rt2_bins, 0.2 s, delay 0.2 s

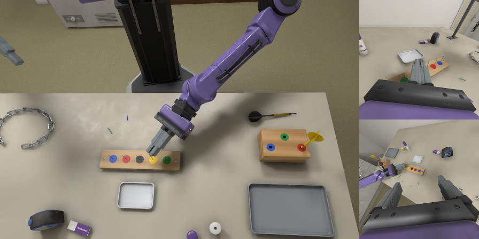R 439 -290 282, 59 49 -64, 42 -86 -29, 94. L 592 9 72, 65 -71 -27, -74 -67 0, 2. Camera 805 107 701, -42 -2 -91, 12 99 -8

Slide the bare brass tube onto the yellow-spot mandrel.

0 128 128 128 128 128 128 0 128 128 124 128 128 128 244
